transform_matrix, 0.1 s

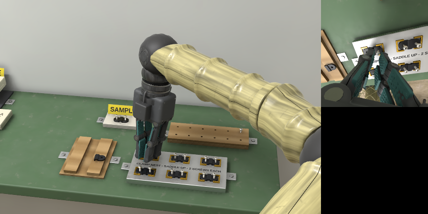R 798 29 847, -17 4 -98, -24 -97 0, 12. Camera -5 -358 1533, 77 34 -54, 41 -91 0
matrix: 0.955 -0.242 -0.169 0.798 -0.238 -0.970 0.042 0.029 -0.174 0.000 -0.985 0.847; gripper: 0.012

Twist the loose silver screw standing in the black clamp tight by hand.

matrix: 0.911 -0.380 -0.162 0.800 -0.375 -0.925 0.062 0.031 -0.174 0.004 -0.985 0.847; gripper: 0.007
